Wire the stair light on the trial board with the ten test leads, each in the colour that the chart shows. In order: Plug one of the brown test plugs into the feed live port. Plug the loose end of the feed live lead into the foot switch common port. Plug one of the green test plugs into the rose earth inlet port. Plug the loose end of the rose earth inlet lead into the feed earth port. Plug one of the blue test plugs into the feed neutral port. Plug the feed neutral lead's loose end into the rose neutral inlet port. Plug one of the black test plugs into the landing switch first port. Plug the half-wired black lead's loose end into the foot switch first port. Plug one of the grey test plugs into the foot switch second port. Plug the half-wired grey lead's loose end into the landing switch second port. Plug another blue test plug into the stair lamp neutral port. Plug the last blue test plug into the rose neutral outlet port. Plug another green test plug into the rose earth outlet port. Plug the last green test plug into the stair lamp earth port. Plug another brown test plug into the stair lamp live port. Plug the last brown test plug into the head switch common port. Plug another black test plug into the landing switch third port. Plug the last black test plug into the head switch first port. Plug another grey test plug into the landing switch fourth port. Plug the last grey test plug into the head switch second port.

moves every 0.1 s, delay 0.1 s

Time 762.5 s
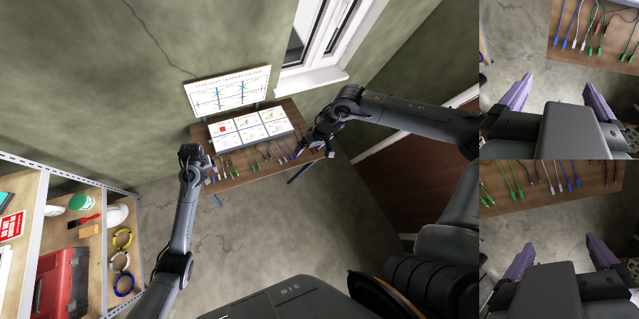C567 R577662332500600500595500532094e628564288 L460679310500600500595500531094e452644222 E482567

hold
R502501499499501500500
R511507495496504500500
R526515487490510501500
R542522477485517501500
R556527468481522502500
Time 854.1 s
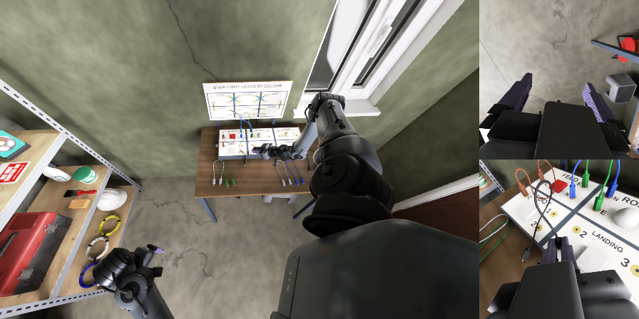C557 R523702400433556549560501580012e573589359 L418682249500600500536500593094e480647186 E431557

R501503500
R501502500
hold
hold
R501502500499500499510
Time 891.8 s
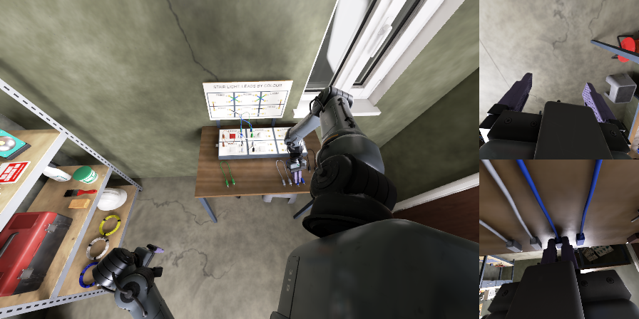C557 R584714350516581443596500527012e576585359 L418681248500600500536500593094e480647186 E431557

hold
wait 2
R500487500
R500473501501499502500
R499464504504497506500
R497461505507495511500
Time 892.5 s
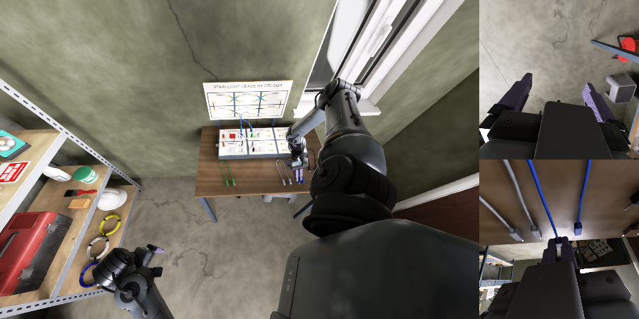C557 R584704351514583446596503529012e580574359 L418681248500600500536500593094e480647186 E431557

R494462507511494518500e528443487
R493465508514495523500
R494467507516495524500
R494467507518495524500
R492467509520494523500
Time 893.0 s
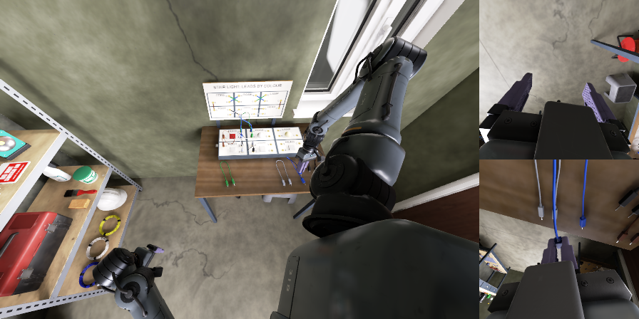C557 R581685355482594471585529544012e595546349 L418682248500600500536500593094e480647186 E431557

R493466509521492520500
R493464509521489516500
R492463510522486513500
R491463512521483510500
R489463513520480507500
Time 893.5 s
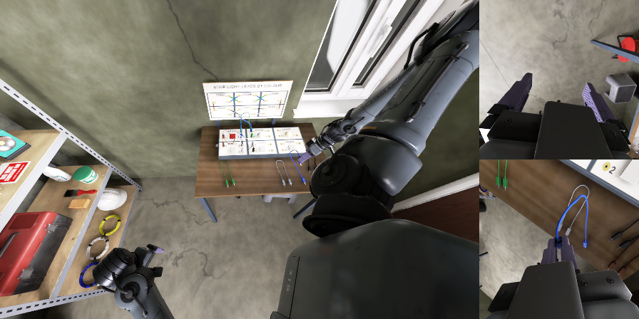C557 R576663361457590503558525577012e603528334 L418682248500600500536500593094e480647186 E431557

R484464516519478505500
R478466520517477505500
R470471525516479508500
R466477529514482512500
R471485524511487511500
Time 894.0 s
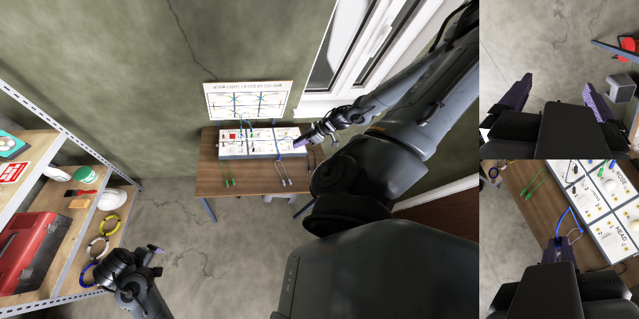C557 R563648372443582510525505597012e603522328 L418682248500600500536500593094e480647186 E431557

R480491516507492507500
R490496507503497504500
R497499502
hold
hold
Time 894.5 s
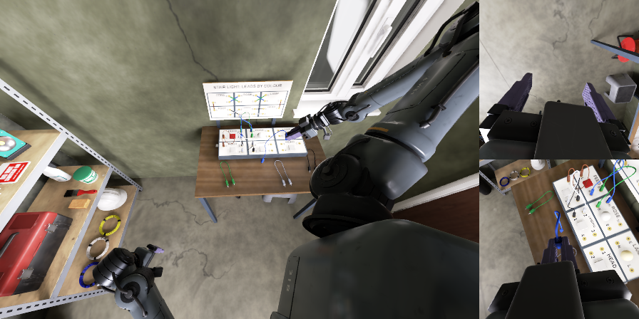C557 R557645377437576511518500598012e604524329 L418682248500600500536500593094e480647186 E431557

hold
B497498496
B488492483
B475485467
R505499502 B468482458
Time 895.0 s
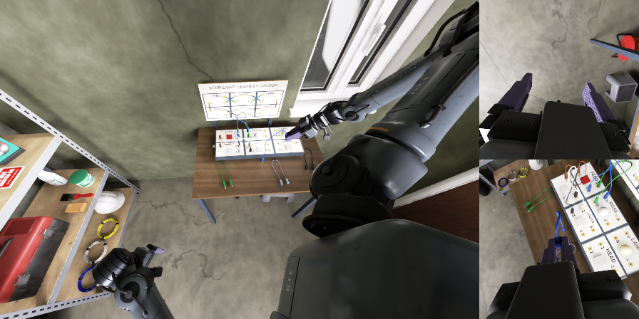C557 R557645377437577511518500598012e600524330 L417682248500600500536500593094e479647185 E431557

B470483462
B481489477
hold
hold
hold
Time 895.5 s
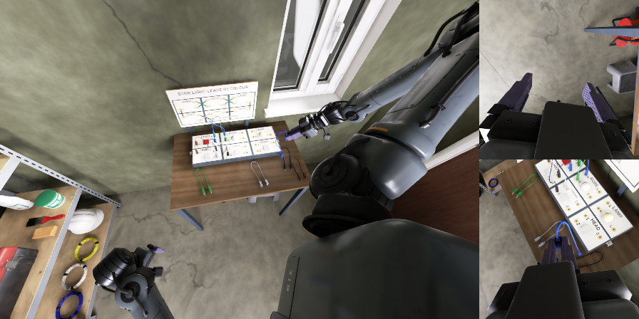C557 R557645377436576511518501598012e604525329 L417682248500600500536500593094e480647186 E431557

hold
hold
hold
hold
hold
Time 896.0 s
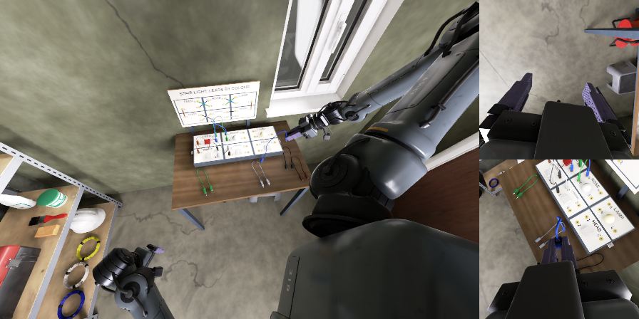C557 R557645377437577511518501598012e604524329 L418682248500600500536500593094e480647186 E431557

hold
hold
hold
hold
hold
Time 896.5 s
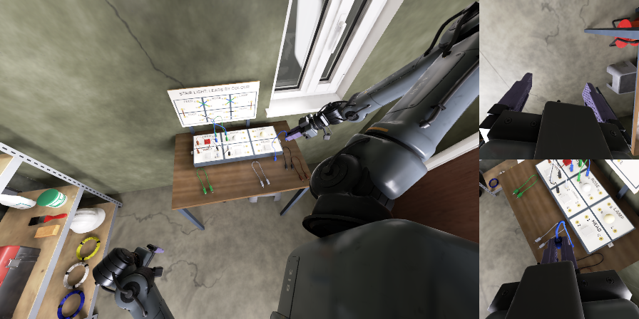C557 R557645377437577511518501598012e604524329 L418682248500600500536500593094e480647186 E431557

hold
hold
hold
hold
hold
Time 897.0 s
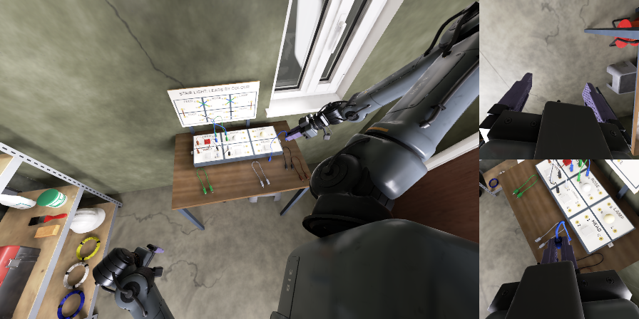C557 R557645377437577511518501598012e604524329 L418682248500600500536500593094e480647186 E431557

hold
hold
hold
hold
hold
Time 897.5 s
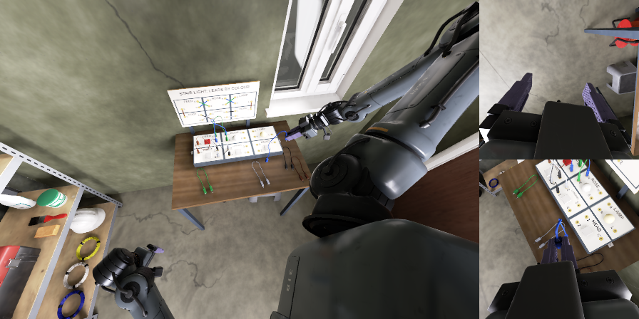C557 R557645377437577511518501598012e604524329 L418682248500600500536500593094e480647186 E431557

hold
hold
hold
R489510502500500501500
R478521505500500503500
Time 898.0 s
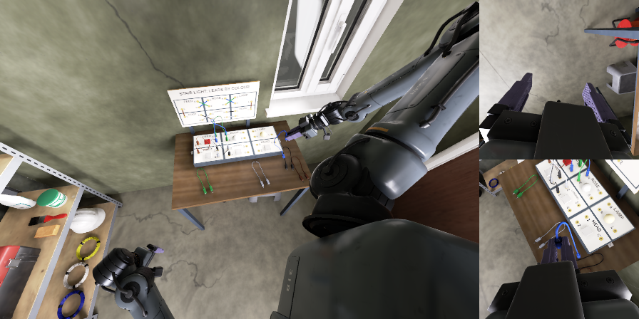C557 R556647377436576511518501598012e604526331 L418682248500600500536500593094e480647186 E431557

R471528506500500503500
R470530507
R469531509498501500500
R469531512496502499500
R470530520496502499500
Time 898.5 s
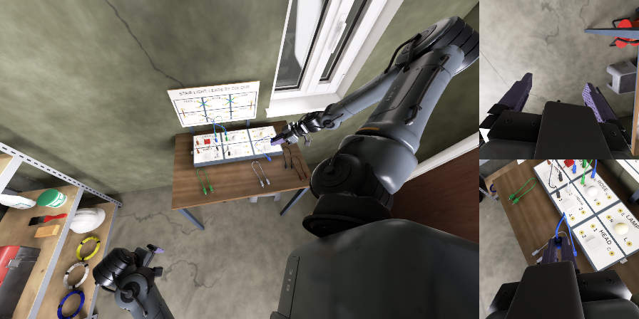C557 R539664382435575509519504598012e600543344 L418682248500600500536500593094e480647186 E431557

R473529529497502499500
R476528540499503501500
R478527549501504503500
R481526554504506506500
R483524556507507509500
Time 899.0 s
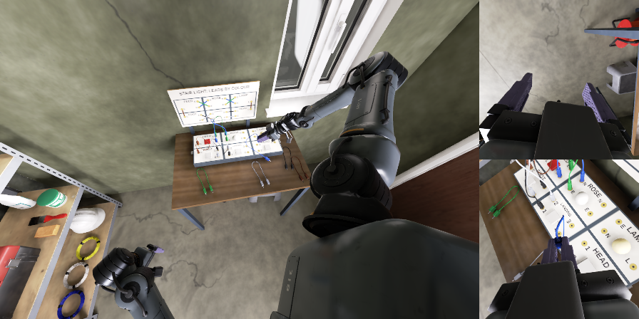C557 R525680408431570515526506596012e588564356 L418682248500600500536500593094e480647186 E431557

R486522554509508511500
R488521549509509510500
R500521537506512507500
R515520525503516504500
R519520515501514502500
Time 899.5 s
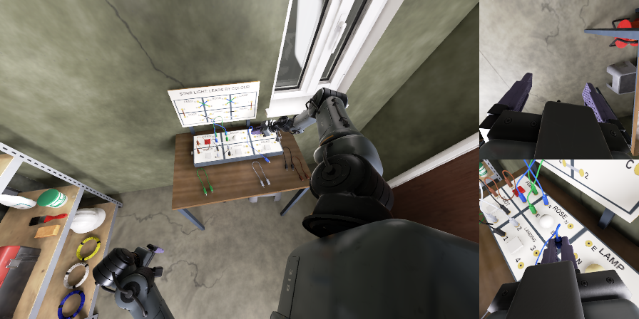C557 R523691428427559535543500590012e572589359 L418682248500600500536500593094e480647186 E431557

R514520507501509501500
R506513502
R503505501
hold
hold
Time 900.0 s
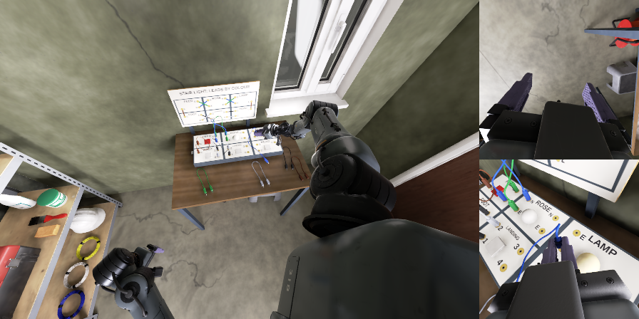C557 R527697430429558541550500587012e570596358 L418682248500600500536500593094e480647186 E431557

hold
hold
hold
hold
R499503500
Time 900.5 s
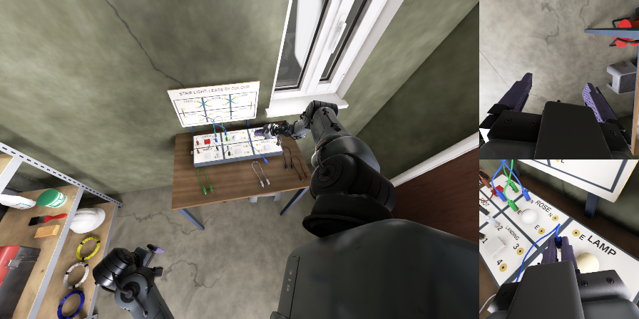C557 R527697430429558541550500587012e570596358 L418682248500600500536500593094e480647186 E431557

R499507501
R499509500
R500508499500500499500
R501505500
hold
